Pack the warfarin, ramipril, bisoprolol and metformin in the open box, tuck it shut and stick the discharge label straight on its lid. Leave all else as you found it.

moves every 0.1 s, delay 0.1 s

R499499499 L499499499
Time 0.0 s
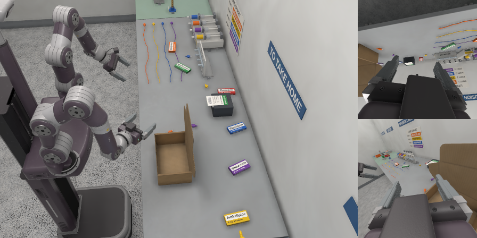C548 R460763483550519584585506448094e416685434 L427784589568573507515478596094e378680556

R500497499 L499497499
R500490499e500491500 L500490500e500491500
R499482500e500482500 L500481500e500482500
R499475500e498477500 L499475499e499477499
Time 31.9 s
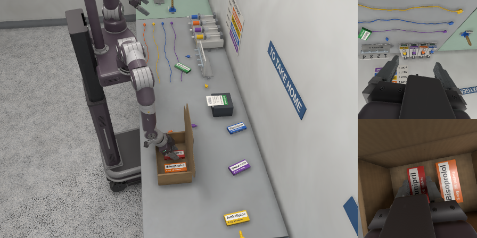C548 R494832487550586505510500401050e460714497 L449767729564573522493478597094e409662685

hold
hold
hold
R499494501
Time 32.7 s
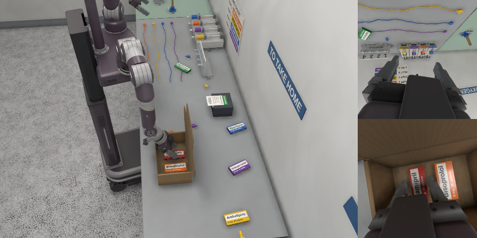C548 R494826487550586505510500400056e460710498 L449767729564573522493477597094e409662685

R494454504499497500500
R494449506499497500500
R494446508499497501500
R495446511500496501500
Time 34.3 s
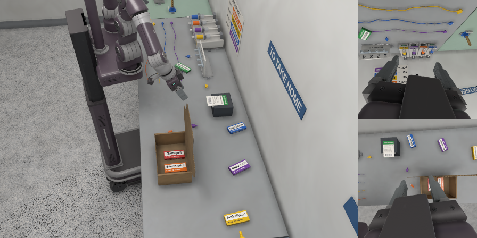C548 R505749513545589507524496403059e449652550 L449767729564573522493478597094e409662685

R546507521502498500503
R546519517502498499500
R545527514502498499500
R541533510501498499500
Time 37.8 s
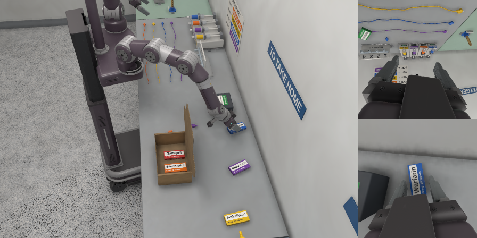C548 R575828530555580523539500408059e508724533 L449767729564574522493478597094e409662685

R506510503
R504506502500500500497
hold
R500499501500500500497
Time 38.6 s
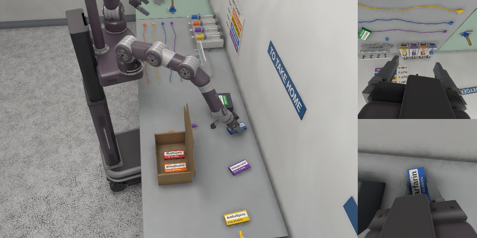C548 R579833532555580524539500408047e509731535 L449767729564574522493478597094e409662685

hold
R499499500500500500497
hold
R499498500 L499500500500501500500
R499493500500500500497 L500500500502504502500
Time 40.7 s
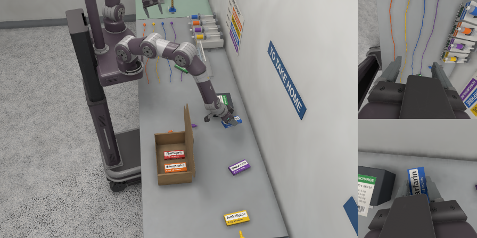C548 R570815528555580524539500408045e504711532 L461778728524597509597476504081e427664691

L516512498512529507496
L519513496511530506500
L520514493511530505496
L522515490510531504500
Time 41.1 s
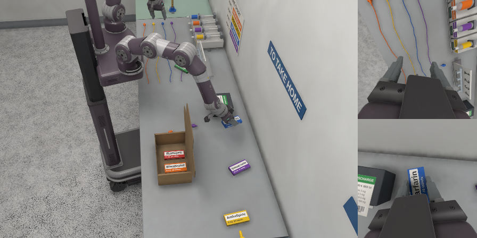C548 R570815528555580524539500408045e504711532 L468784727519597517591490459074e435667692

L523515487509530503496
L522515485508529502500
Re501500500 L522515482506528501497e514515494
L523517477505529499500e517514495
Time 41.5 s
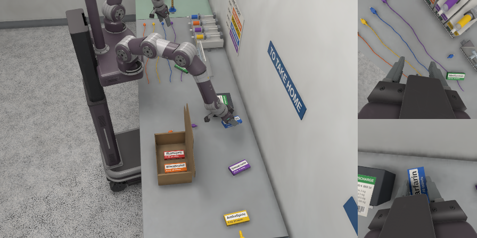C548 R570815528555580524539500408045e504711532 L478791722522595521564502423066e444672692

L523519472504531498500e519515498
L522520467502532497500
L520522463501532497500
L517522460500532496500
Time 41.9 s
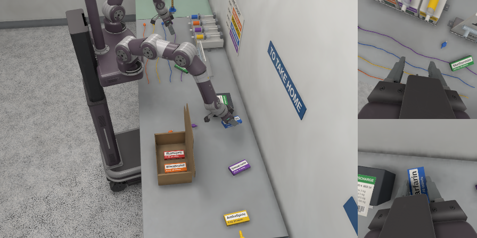C548 R570815528555580524539500408045e504711532 L487798713531594516529507405063e452678690

L514521457498532495500
L510521453496532494500
L507520450494531493500
R499499501 L503518451493530492500
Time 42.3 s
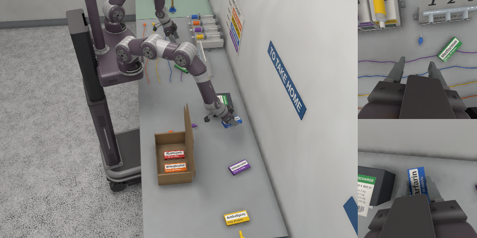C548 R570815528555580524539500408045e504711532 L495808692540591495477505403063e460687689

L500516453492528492500
L498512462493522493500
L497507474494515495500
L497503486496508497500
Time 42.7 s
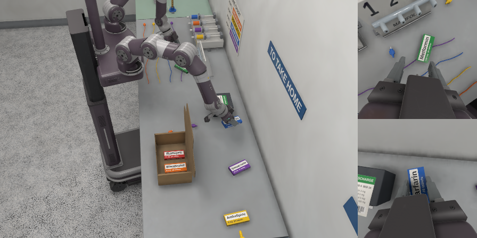C548 R570816528555580524539500408045e504711532 L496815673543585470441501419063e467696689

hold
L498500501500500499500
hold
L499499501
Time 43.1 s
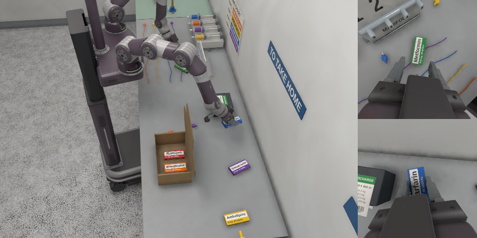C548 R570815528555580524539500408045e504711532 L496816669543583464436500423063e468699689

hold
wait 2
R498498501 L498499502
hold
hold
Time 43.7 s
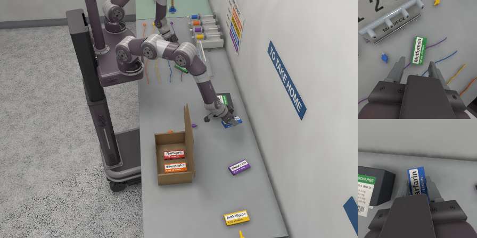C548 R570815528555580524539500408045e504711532 L496816669543583464436500423063e467699689

hold
L502503497
L505508492500501500497
L510515487
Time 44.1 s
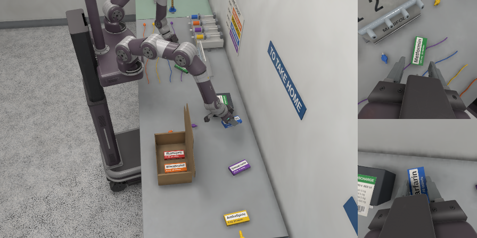C548 R570815528555580524539500408045e504710532 L496817668543583464436500423061e468699689

L515520483
L516522483
L514522485
L510520488
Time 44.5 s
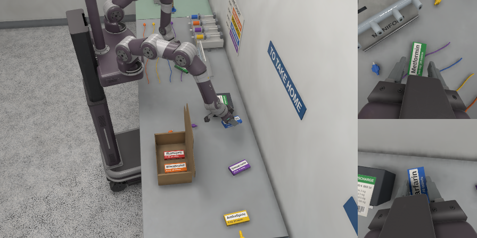C548 R570815528555580524539500408045e504710532 L503826662542583464435500424060e474707683

L507516492499500500497
L504510496
L503506498500500499497
L501502499
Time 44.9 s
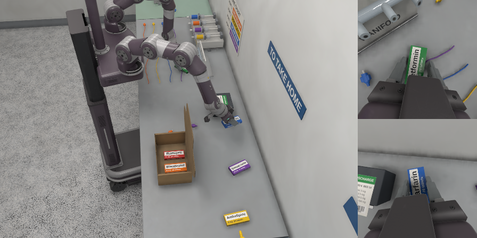C548 R570815528555580524539500408045e504710532 L506832658542583463435499424053e477714679

L499500500500500500497
L499499500500500500500
L499499501500500500497
hold
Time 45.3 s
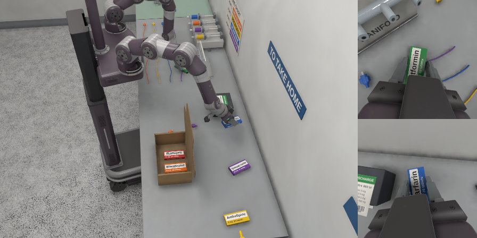C548 R570815528555580524539500408045e504710532 L506833658542583464435500424047e477715679

L499499501500500500497
hold
L499500500500500500497
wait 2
L498500501500500500497
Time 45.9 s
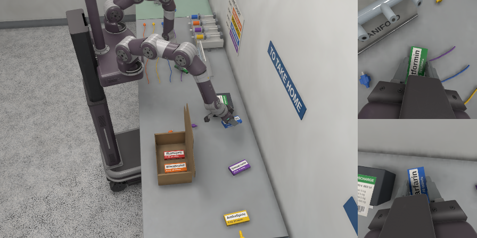C548 R570815528555580524539500408045e504710532 L506833658542583464435500424045e478715679

R497496504 L498497501
R492491509499498500500 L498491500
R485485518499496500500 L499482500500498499500
R477479527499493499500 L499471501500495499500
R471476535499491500500 L498464501499491500500
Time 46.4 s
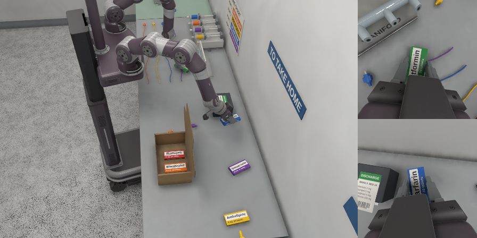C548 R567812532555580525542499409045e503706534 L506829658543583464436500423044e477712678

R467476540499490500500 L497461501499487500500
R464480543499490501500 L496463500499483499500
R462485543499490501500 L495467500500482499500
R461489544500489501500 L495470500500481500500
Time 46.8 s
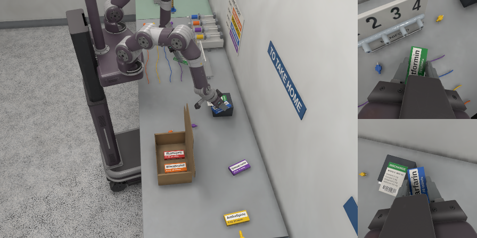C548 R554803547552580530553498415045e499693541 L505814658549583472451500413044e472697674

R460492544500489501500 L495473500499481499500
R458495544500489502500 L494475500499481499500
R458496543500489502500 L493477501500481499500
R457497542501489501500 L494480501500482499500
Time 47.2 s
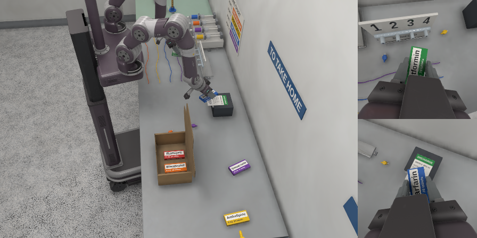C548 R538800565545581536565498424045e495685549 L503802659555582487477500403044e465685666

R456497541501490501500 L495484501499485499500
R454496540501489501500e499494519 L496488501499490499500e493493493
R454495539501489501500 L498493501500495499500
R455494537502489501500 L499497500
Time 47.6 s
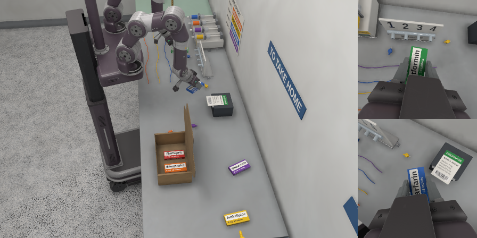C548 R520798582539582543575499434045e492682558 L502795659558581499498500400044e460679660

R457493535502489500500 L499499500500499500500
R463492528501491500500
R472493520501493500500
R483496512
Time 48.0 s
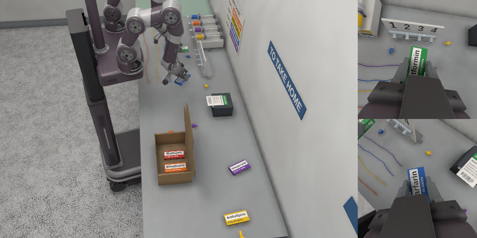C548 R503796595532581548584500446045e489679567 L502795659558581500501500400044e460679659

R492499505501498500500
R498499502
hold
hold
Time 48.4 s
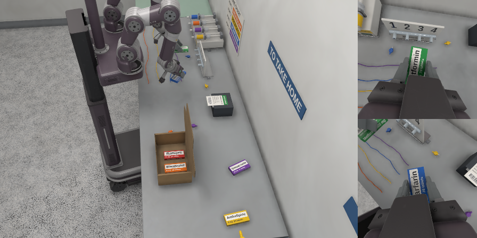C548 R498795599530581550586500449045e488679569 L502795659558581500501500400044e460679659

hold
L498499500
hold
hold
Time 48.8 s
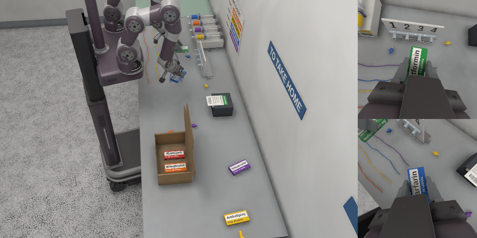C548 R498795599530581551586500449045e488679569 L502795659558581500501500400044e460679659

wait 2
B498497499
B495491498
L498499498 B491484496
B488478495
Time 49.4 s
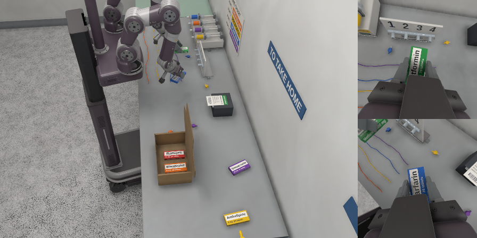C548 R498795597530581550586500449045e487679567 L501795657558581500500499400044e460679657

B484471493
B481465492
B478460490
B475455489
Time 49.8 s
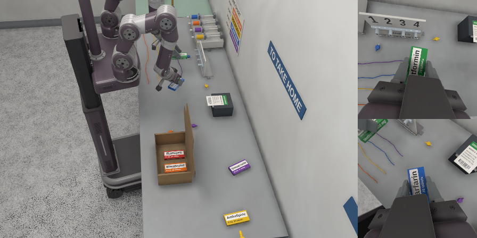C548 R495795580531581550585500447045e484679552 L499795639558581499498500400044e458679643

B472450488
B470446487
B468443486
B467441486
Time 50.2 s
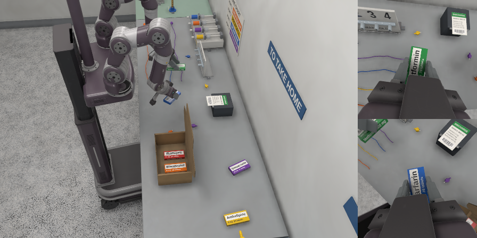C548 R489795552533581549583500444045e478679526 L496795612558581496494500400044e455679618

B465438485
B464436485
B463436484
B463435484
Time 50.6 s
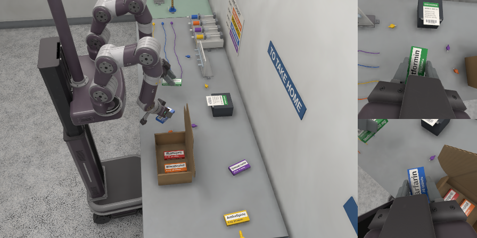C548 R480795519535581547580500440045e468679495 L490795578558581494490500400044e449679587

B464436484
L499499501 B465436485
B466440486
B467442486
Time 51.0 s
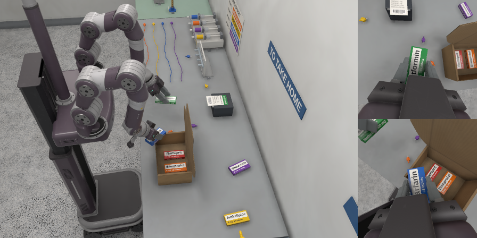C548 R470795485537581546577500436045e456679461 L482795544558581491486500401044e442679554

B469445487
B472449488
B474453488
B476458489
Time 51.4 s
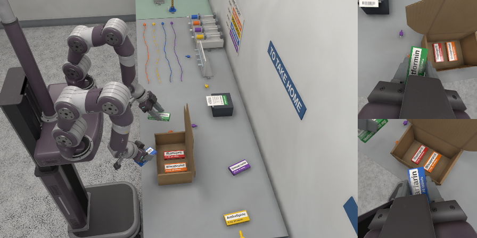C548 R460795457539581544575500434045e445679433 L474795515557581489482500402044e434679526

B479463491
B483468493
B486475494
B490481495
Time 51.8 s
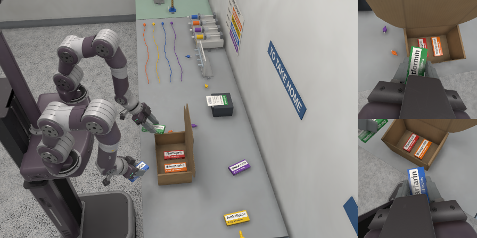C548 R452795438540581543573500432045e437679414 L468794496557581488479500402044e428679507

B493488497
B497494499
hold
hold
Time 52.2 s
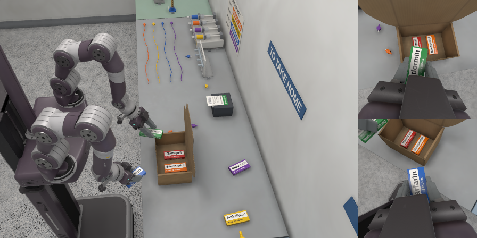C548 R450795433541581543573500431045e434679407 L466795491557581487479500402044e426679501

hold
hold
R498499499
hold
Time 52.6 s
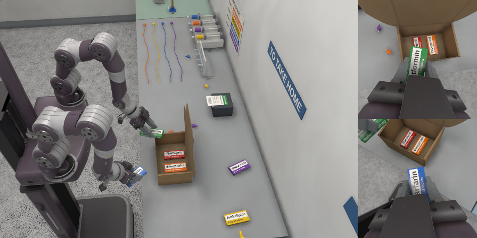C548 R451795434540581543572500431045e434679407 L467795492557581487478500402044e426679501

hold
hold
L504501500500497500500
L510503499500494501500
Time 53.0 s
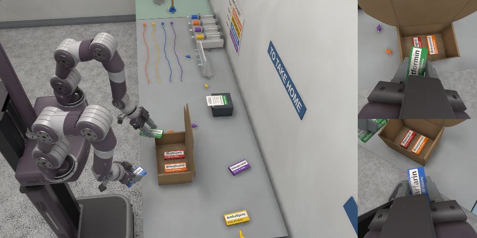C548 R451795434540581543573500431045e434679407 L467795492557581488479500402044e426679501

L519506497500490501500
L527508495500486502500
L531511494500485502500
L532512495500485502500
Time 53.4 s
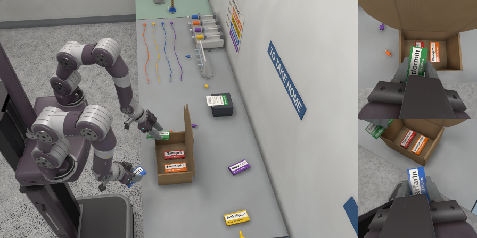C548 R451795434541581543572500431045e434679407 L477798490556583497495500400044e429682497

L525510497500488502500
L516507498500492501500
L507503500
L502500501
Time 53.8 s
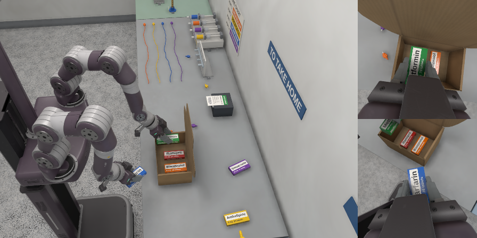C548 R451795433540581543572500431045e434679407 L486803489554584506511500401044e434687492

L499499501
hold
L499500500
L501504500
